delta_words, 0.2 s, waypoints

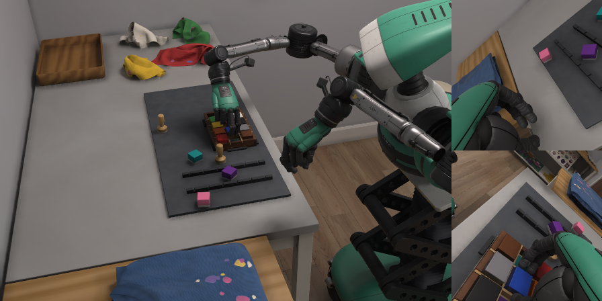R -18 871 1396, -1 100 -3, 25 -2 -97, 34, tips 15 21 125, 24 70 126, 6 70 126, -10 42 56, -22 42 51. L 149 779 1065, 2 100 0, 97 -2 23, 15, tips 15 -32 125, 24 -62 126, 6 -62 125, -10 -40 66, -21 -39 59. Base. Camera 1721, -2 56 83, 100 4 0

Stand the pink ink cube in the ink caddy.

R right 0 open 9t500497500i500505500m500505500r500498505l500498504 L open 1t500500500i500500500m500500500r499500500l500500500 B500500500
